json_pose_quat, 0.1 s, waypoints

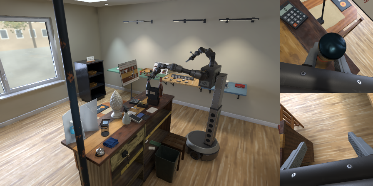R 524 -249 453, 71 11 -69, 15 -99 0, 96. L 775 504 246, 46 51 -72, 74 -67 0, 32. Base. Camera -630 2368 1001, 60 -71 -38, -77 -64 0
{"right": {"position": [0.524, -0.249, 0.453], "rotation": [0.030, -0.918, -0.069, -0.390], "gripper": 0.096}, "left": {"position": [0.775, 0.504, 0.246], "rotation": [0.150, -0.849, -0.377, -0.340], "gripper": 0.032}, "base": [0.000, 0.000, 0.000]}

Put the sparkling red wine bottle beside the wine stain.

{"right": {"rotation": [0.028, -0.918, -0.067, -0.391]}, "left": {"position": [0.775, 0.505, 0.246], "rotation": [0.150, -0.849, -0.373, -0.344], "gripper": 0.000}}
